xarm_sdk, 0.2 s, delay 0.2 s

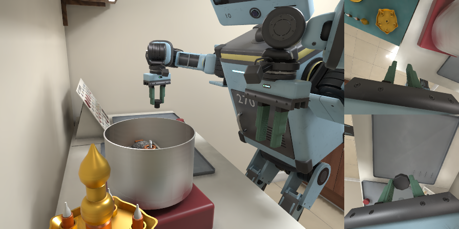R 364 -317 1015, 0 0 -100, 98 21 0, 40. L 389 312 1080, 1 0 -100, 2 -100 0, 27. Base. Camera 770 636 1261, -43 -86 -28, -90 44 2
right.set_servo_cartesian([364.0, -317.3, 1015.0, 179.9, -0.1, 102.2])
right.set_gripper_position(307)
left.set_servo_cartesian([388.8, 312.4, 1080.0, -179.8, -0.4, 1.2])
left.set_gripper_position(206)
base.move(0.0, 0.0, 0.0)

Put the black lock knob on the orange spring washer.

right.set_servo_cartesian([410.1, -215.3, 1049.7, 179.6, 0.1, 129.6])
right.set_gripper_position(230)
left.set_servo_cartesian([388.8, 312.5, 1079.7, -179.9, -0.4, 1.2])
base.move(0.0, 0.2, 0.0)
